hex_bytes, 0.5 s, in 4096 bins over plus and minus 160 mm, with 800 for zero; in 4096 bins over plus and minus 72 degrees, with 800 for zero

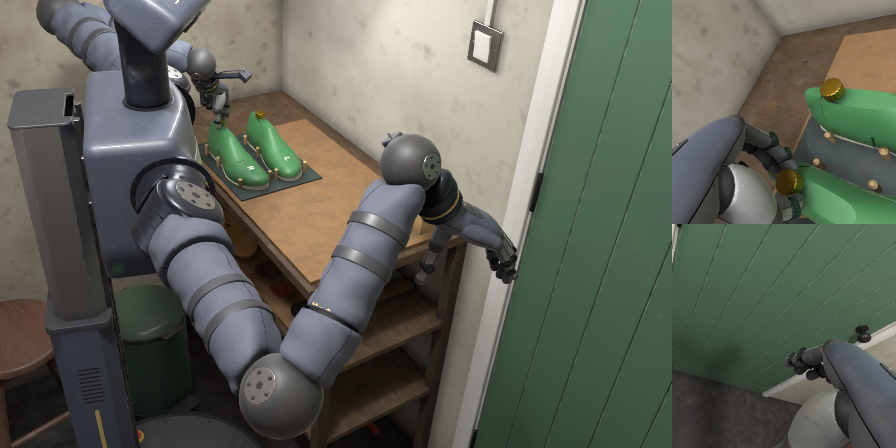R 207 604 768, 0 100 0, 96 0 27, 96, tips 15 -12 123, 21 106 124, 4 106 125, -13 107 122, -28 104 102. L -260 811 1621, 0 100 0, -8 0 -100, 19, tips 16 -30 124, 24 -64 126, 6 -62 125, -10 -40 62, -21 -40 56. Base. Camera 925, 3 57 82, 100 -5 0

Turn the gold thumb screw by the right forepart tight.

80080080080080080000080080080080080080080080080080080080080080080080180C7FC8027FDC40F768027F07FE80380C80080081B7F08018007E07F98017EE800800800
